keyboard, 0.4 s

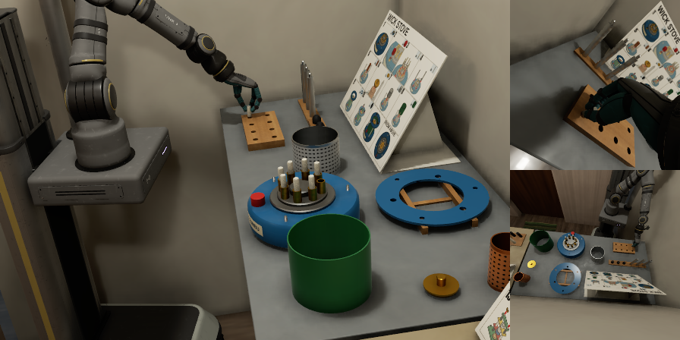R -91 685 1691, 0 100 0, 100 0 4, 2, tips 13 32 104, 20 44 104, 6 51 106. Base. Camera 734, -5 46 89, 99 10 0

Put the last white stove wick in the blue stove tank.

> d5 r39 s13 e1 x2
